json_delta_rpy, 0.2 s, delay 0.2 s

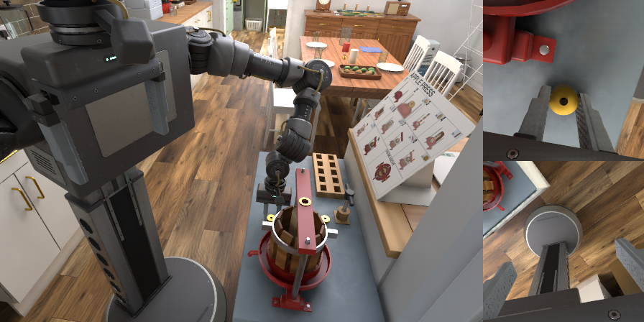R 341 -183 1316, 0 0 -100, 0 -100 0, 110. L 356 268 777, 6 -12 -99, -92 -38 0, 29. Base. Camera 607 -345 1502, -42 68 -60, 85 53 1

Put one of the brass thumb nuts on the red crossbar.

{"left": {"position": {"x": 0.1, "y": 0.1, "z": 24.0}, "grip": 0.00}}
